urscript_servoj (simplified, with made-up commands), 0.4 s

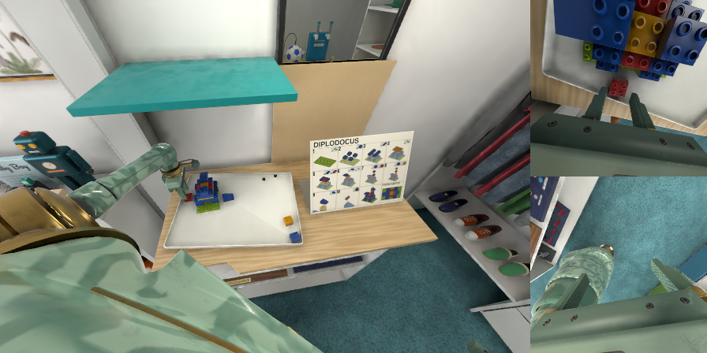R joints -15 -2 19 118 141 124 119, 246 -329 -4, 0 0 -100, 0 -100 0, 110. L joints -2 55 5 81 88 -99 -27, 332 571 53, 1 -1 -100, -73 -68 0, 40. Torso joints 410. Base. Head 31 47. Camera 111 42 647, 58 35 -73, 51 -86 0
right: servoj([-0.2540, -0.0392, 0.3273, 2.0549, 2.4613, 2.1556, 2.0805])
right: rq_move(0)
left: servoj([-0.0410, 0.9671, 0.0861, 1.4196, 1.5274, -1.7321, -0.4664])
left: rq_move(162)
set_torso([0.410])
set_base([0.000, 0.000, 0.0000])
set_head([0.5402, 0.8208])

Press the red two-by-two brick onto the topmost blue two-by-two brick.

left: servoj([-0.0396, 0.9575, 0.0802, 1.4126, 1.5071, -1.7168, -0.4753])
set_base([0.000, 0.000, -0.0002])
set_head([0.5381, 0.8211])
